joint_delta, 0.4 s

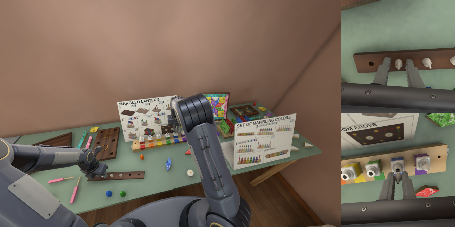R joints -35 51 -45 82 16 58 -3, 544 -159 127, 1 0 -100, -6 -100 0, 13. L joints 16 31 -5 118 -34 29 -8, 376 318 25, -1 0 -100, -31 -95 0, 29. Torso joints 574. Base. Camera 55 -16 734, 72 -16 -67, -21 -98 0

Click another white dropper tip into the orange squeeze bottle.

R500500500500500500500487 L500499500501500500500471 B500500500
